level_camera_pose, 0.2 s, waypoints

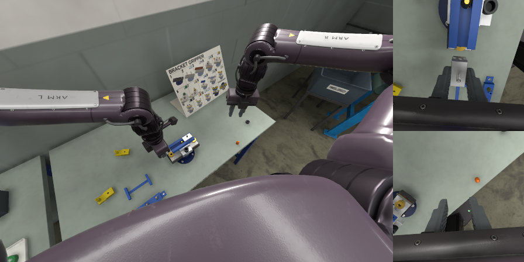R 173 446 379, 0 100 -1, 100 0 -4, 33. L -147 520 228, 1 100 0, 60 -1 -80, 23. Base. Camera 678, 0 84 54, 100 0 0
R543612345500600499600500496033 L463630307501600500560499420023 B500500500

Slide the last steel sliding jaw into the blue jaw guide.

L465630308500600500560500420000
